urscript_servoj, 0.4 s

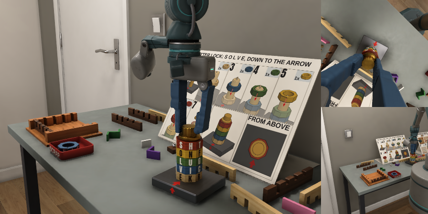R joints 3 42 100 -1 38 -49, 593 -26 134, -1 -1 -100, -73 68 0, 31. Torso joints 255. Base. Camera 421 -677 340, 18 95 -24, 98 -19 0
servoj([0.0445, 0.7338, 1.7489, -0.0091, 0.6641, -0.8606])
rq_move(168)
set_torso([0.255])
set_base([0.000, 0.000, 0.0000])

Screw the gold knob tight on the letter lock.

servoj([0.0457, 0.7336, 1.7538, -0.0099, 0.6545, -0.8533])
rq_move(125)
set_base([0.000, 0.000, -0.0002])
